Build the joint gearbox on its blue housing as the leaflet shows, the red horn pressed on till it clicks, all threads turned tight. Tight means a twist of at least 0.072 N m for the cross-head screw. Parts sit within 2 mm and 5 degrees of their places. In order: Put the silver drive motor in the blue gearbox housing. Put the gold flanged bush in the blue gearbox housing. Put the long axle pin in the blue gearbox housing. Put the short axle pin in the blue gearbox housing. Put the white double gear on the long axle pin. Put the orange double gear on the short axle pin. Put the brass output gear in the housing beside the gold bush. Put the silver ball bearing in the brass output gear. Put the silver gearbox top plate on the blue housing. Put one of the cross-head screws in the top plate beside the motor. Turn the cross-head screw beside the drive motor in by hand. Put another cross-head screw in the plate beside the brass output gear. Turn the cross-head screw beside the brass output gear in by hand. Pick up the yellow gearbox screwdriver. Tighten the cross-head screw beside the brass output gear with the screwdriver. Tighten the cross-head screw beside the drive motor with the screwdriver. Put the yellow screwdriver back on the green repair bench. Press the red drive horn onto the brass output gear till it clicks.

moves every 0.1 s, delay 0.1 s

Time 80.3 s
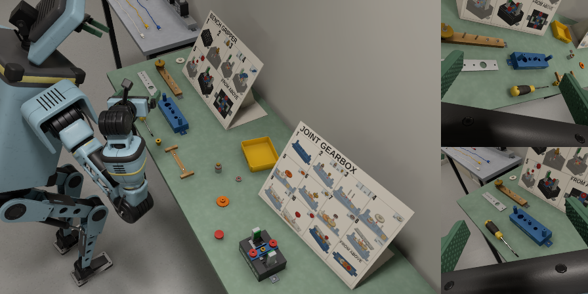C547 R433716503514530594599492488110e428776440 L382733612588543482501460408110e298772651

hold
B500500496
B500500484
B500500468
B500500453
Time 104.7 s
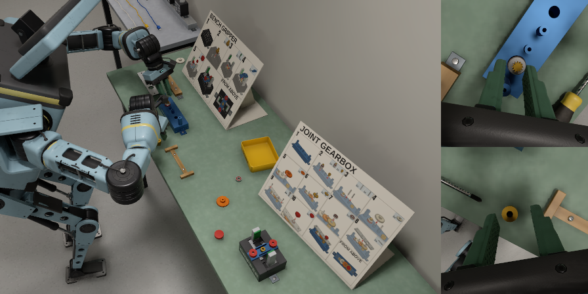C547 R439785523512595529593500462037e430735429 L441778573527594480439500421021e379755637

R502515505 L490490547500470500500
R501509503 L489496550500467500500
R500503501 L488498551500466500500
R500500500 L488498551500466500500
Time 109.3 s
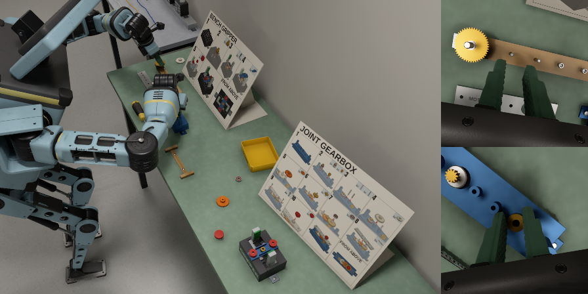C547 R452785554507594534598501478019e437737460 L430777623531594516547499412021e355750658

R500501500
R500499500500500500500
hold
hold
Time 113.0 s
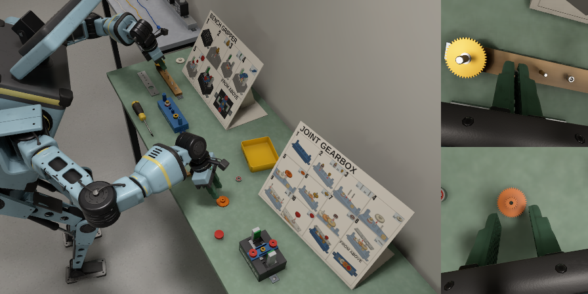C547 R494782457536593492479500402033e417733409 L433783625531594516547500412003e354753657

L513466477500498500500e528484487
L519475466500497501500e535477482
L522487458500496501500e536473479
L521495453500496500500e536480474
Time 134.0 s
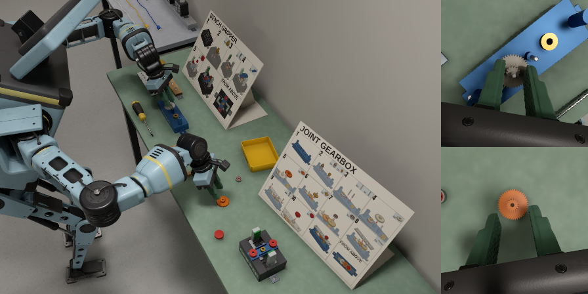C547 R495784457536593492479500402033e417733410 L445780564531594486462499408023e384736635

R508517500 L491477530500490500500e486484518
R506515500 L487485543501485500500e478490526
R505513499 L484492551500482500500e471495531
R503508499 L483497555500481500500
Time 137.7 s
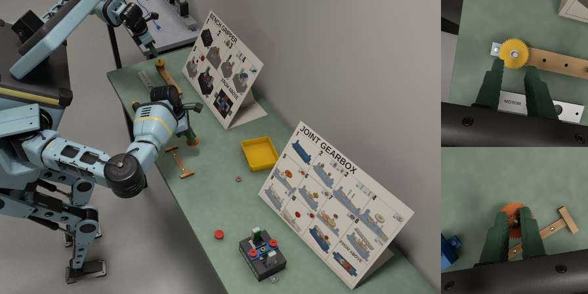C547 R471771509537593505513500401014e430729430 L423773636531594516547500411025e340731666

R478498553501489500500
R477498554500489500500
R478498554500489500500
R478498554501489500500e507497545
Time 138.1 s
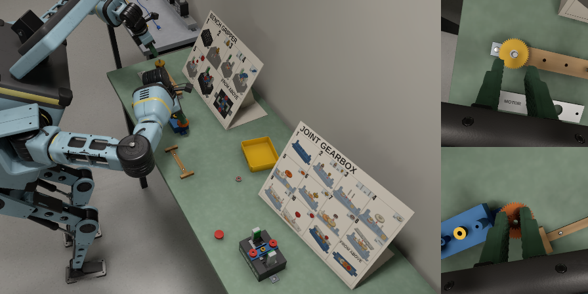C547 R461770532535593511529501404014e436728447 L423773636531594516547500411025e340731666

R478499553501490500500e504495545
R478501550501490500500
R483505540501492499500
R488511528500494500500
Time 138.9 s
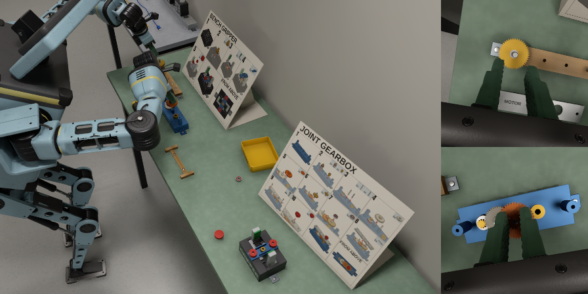C547 R449773560532593518546501411014e437728473 L423773636531594516546500411025e340731666

R500503500
R500505500
R500505500
R500504500
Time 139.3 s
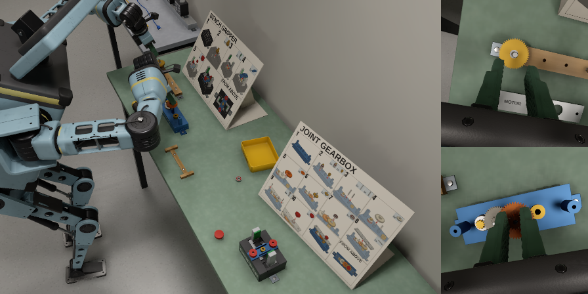C547 R449775560532593518546501411014e438729473 L423773636531594516546500411025e340731666

R500504500
R500504500
hold
hold
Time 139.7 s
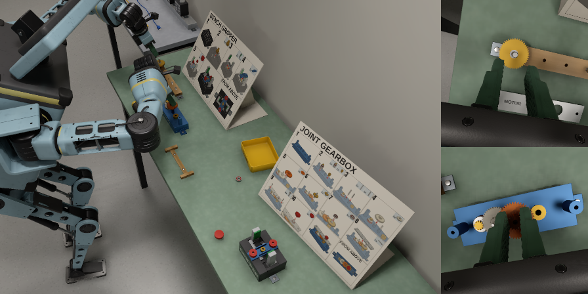C547 R449776560532593518546501411014e438730473 L423773636531594516546500411025e340731666

hold
R500504500
R500509500
R500512500
R500511500
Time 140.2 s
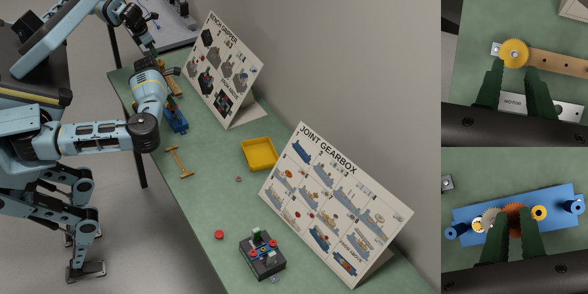C547 R449778560532593518546501411014e438731473 L423773636531594516547500411025e340731666

hold
R500502500500500500510
hold
hold
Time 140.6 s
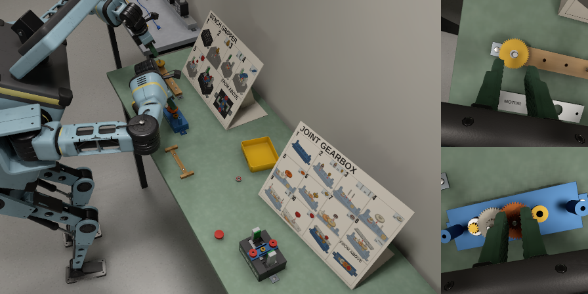C547 R449781560532593518546501411022e438732473 L423773636531594516546500411025e340731666

hold
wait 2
R500487500 L503509501
R503475496500500500514 L505517502
R513476482500502500500 L506520503
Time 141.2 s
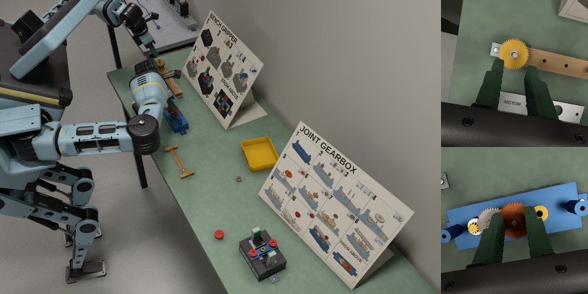C547 R449779560532593518546501411024e438732473 L424775636531594516547500411025e341731666

R523485466500504500500 L506518503
R529493456500505500500 L506517503
R531498453500506500500e497497458 L505515503e503503499
R531501453500506500500 L503510502e503499499
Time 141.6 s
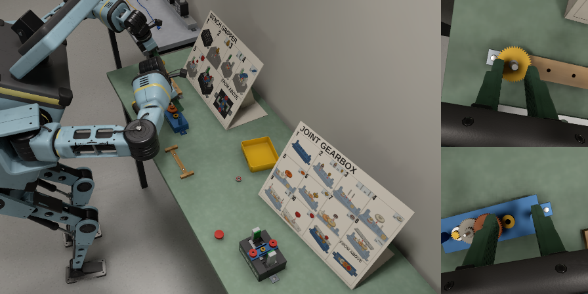C547 R457772547533593517542501409038e438729461 L426783637531594516546500411025e342735665

R531501453500506499500 L501503501501500500475e501499500
R531502452499506499500
R532502453499506500500
R532502453500506500500
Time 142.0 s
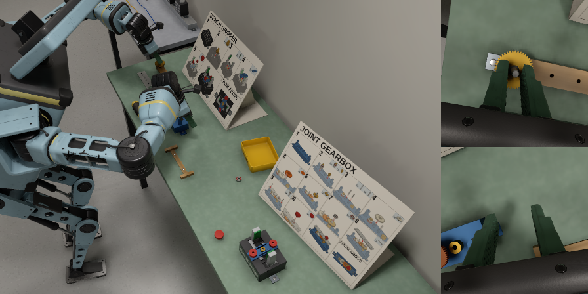C547 R471772527536592513534501406038e435729445 L427785638530594516546500411008e342735665

R531502453500506499500
R531502452500506499500
R532502452500505500500e490499477
R532503453500505500500e491498481
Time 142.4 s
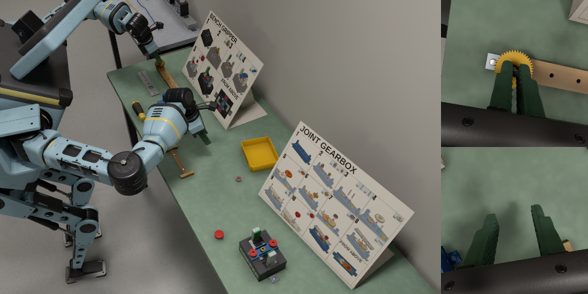C547 R485773506537592510525501403038e431730432 L427785638530594516546500411007e342735665

R532504454499506499500
R532509457499506499500
R532515462500505499500
R526521474
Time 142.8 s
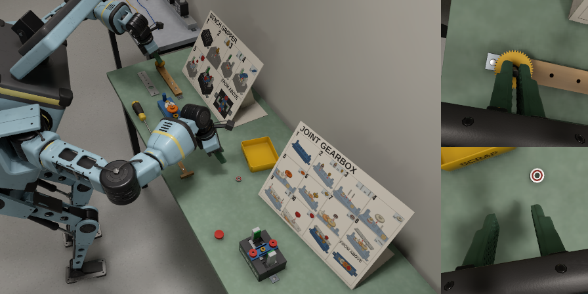C547 R499775487538592507517500402038e428731425 L427785638530594516546500411007e342735665

R518522488500502500500
R509515497
hold
hold
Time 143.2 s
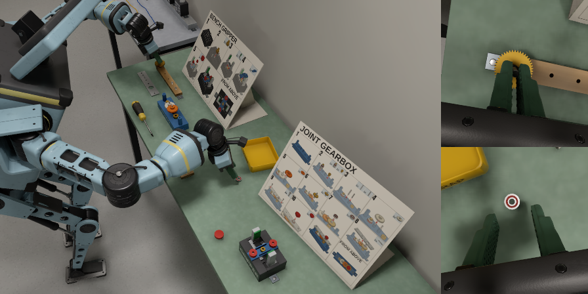C547 R508783480538592506514500401038e428734426 L427785638530594516547500411007e342735665

hold
R500500500 L500493500
L500486500
L500478499
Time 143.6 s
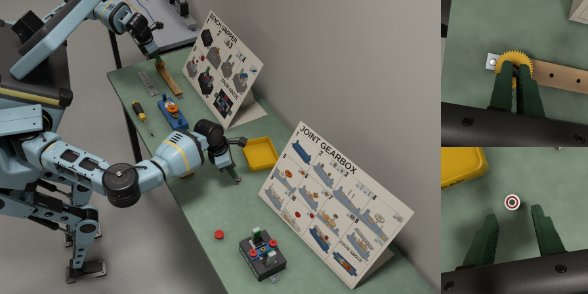C547 R507783480538592505514500401038e428734426 L427784638530594516546500411007e342734665

L501473496500501500500
L507468486499504500500
L512466474499507500500
L517474462500511501500
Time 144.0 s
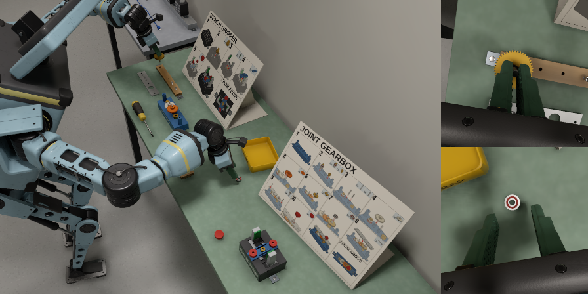C547 R507783480539592505514500401038e428734426 L428773635531594515544500410007e345731664

L520486455500514501500e532490485
L522495452500515500500
L522498451500515500500
L522500450500515501500
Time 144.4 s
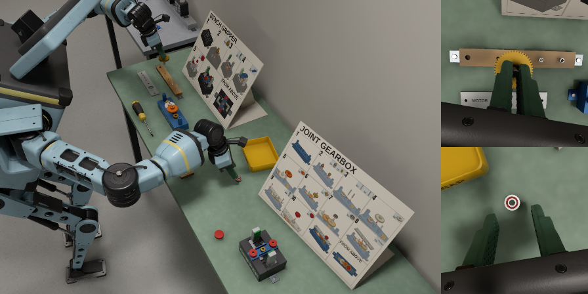C547 R508783480539592506514500401038e428734426 L436766617532594509527500404007e358727658

L521500451499515500500
L520500450499515500500
L519500450500515500500e530497472
L517499449500515500500e528495471
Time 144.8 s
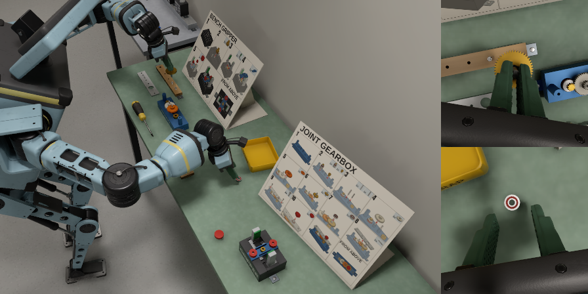C547 R508783480538592505514500401038e428734426 L445766596533595501504500400007e373727648

L515499449500515500500
L511500448499515500500
L508499447499515499500
L501501448499514498500
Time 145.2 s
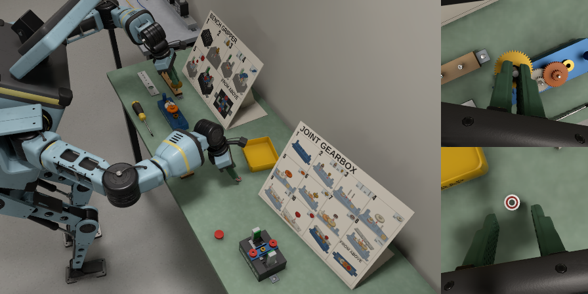C547 R508783480538592505514500401038e428734426 L452766574531595494482500402007e385726634

L496504451500513498500
L495510464500509499500
L497513478499506499500
L498509491
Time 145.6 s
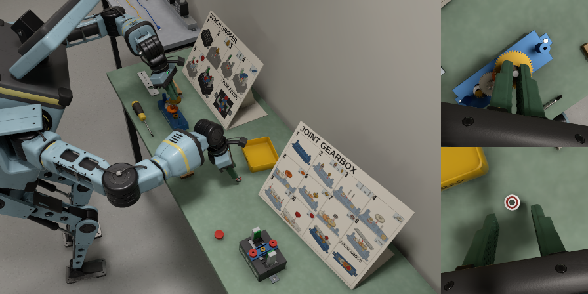C547 R507783480538592506514500401038e428734426 L451768554532594488464500407007e391728624

L499503497500501500500
hold
hold
L500505501
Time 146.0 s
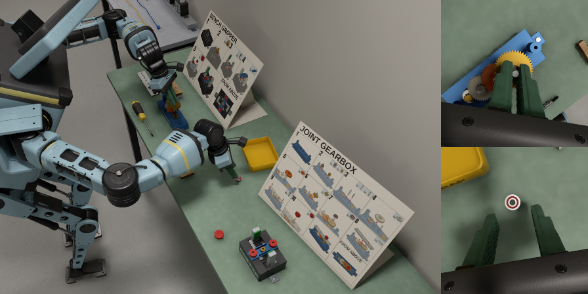C547 R507783480538592506514500401038e428734426 L451770551532594487462500408007e392729622

L500510501
L500512501
L500510500
L500507500
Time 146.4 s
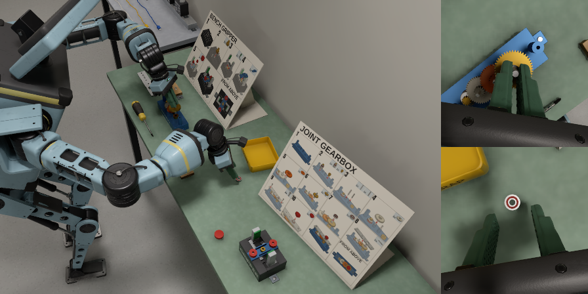C547 R507783480538592506514500401038e428734426 L451774552532594487462500408007e392731623

L500504500
L500503500
L499504500
hold
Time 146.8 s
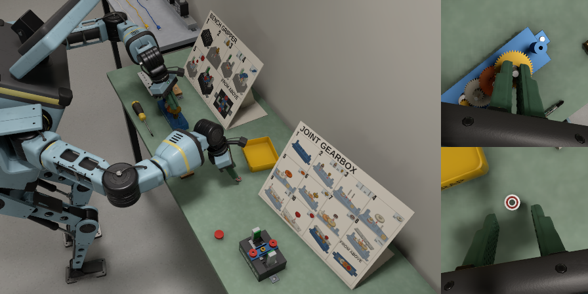C547 R507783480538592506514500401038e428734426 L451776552532594487462500408007e392732623

hold
hold
L500504500
L500508500
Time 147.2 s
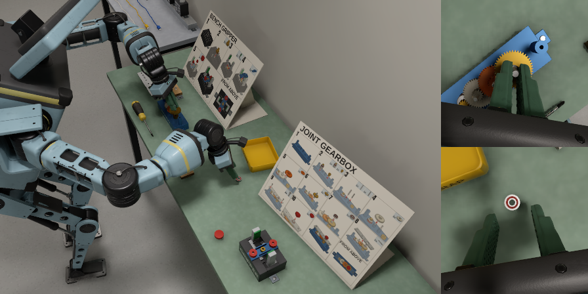C547 R508783480538592506514500401038e428734426 L451777552532594487462500408007e392733623

hold
L500502500500500500510
L500501500500500500508
hold
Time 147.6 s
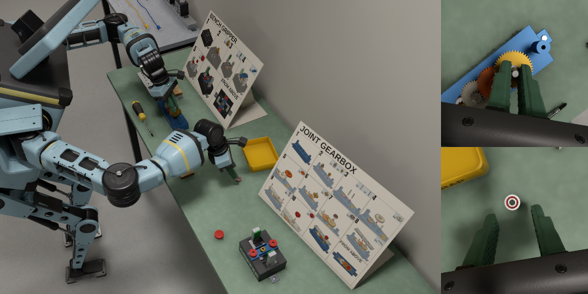C547 R507783480538592506514500401038e428734426 L451779552532594487462500408016e391734623

hold
hold
hold
R505509502 L500488500
R509517504 L499477502500501500537
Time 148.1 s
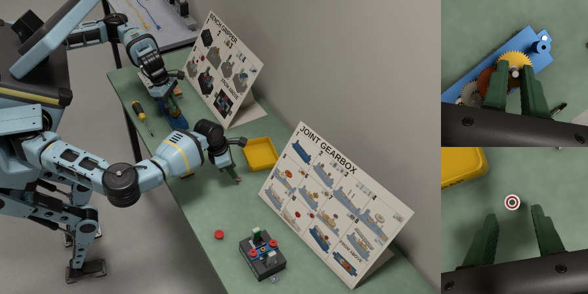C547 R508784480539592506514500401038e428734426 L451779552531594487462500408015e391734623

R509519504 L493475513501504501500
R508516502 L485482526503508503500
R506514501 L478491537504512505500
R506512501 L474499544505514506500e479494532
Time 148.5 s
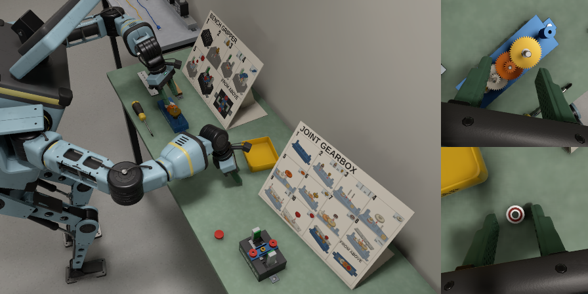C547 R512791481538592506514500401038e430737430 L447770559528595487454501411052e389729628

R504508501 L473503547506515507500
R501503501 L473504547506515506500
L473505547505515506500
L473505547505515507500
